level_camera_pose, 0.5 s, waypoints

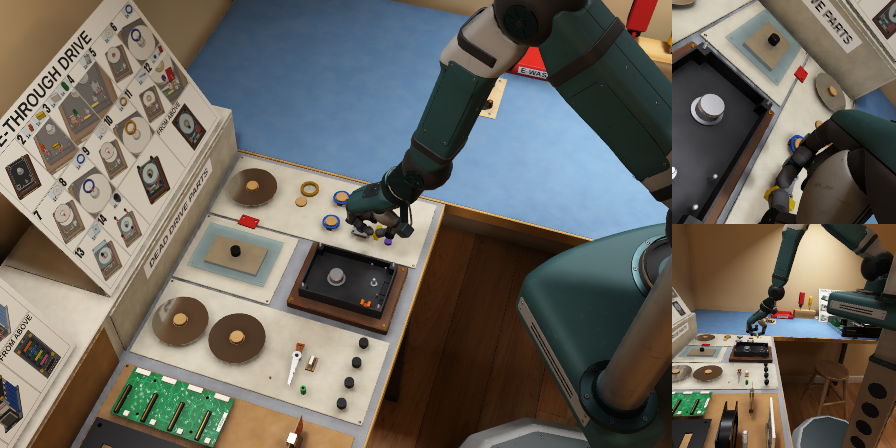R 68 1090 836, 18 98 1, -88 15 45, 0, tips 18 34 107, 19 53 108, 6 44 66. Base. Camera 1145, 0 79 62, 100 0 0
R517773459518598501412515545000t500500500i500500500m500500500 B500500500

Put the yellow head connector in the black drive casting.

R518773436534594492411535531000t500503498i501496498m500500501
